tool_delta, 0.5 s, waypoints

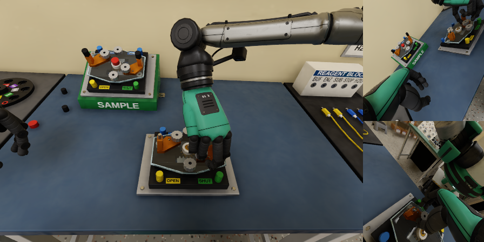R 72 302 229, 0 100 -3, 35 -3 -94, 29, tips 15 25 124, 24 69 125, 7 69 125, -10 41 66, -21 39 60. L -287 270 183, 0 100 0, -41 0 -91, 21, tips 15 -28 125, 24 -65 126, 6 -64 126, -10 -40 66, -22 -39 60. Base. Head -16 32. Camera 379, 4 69 73, 100 -6 0

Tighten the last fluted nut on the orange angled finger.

R500500499499504412501t500499501i500500500m500500500r500499500l500500500 L500501499500500501499t500501500r500500499l500500500 B500500499 E499500
